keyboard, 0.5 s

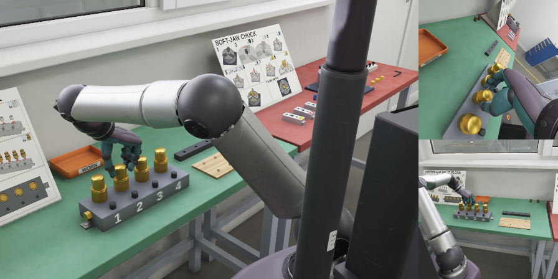R -204 545 930, 0 100 -1, 61 1 79, 33, tips 15 22 125, 24 70 125, 6 70 126, -10 42 58, -22 41 53. Base. Camera 644, 1 44 90, 100 -2 0

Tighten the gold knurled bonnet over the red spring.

> s1 q54 x1 thumb 0 1 0 middle 1 0 0 ring 0 -1 5 little 0 -1 3
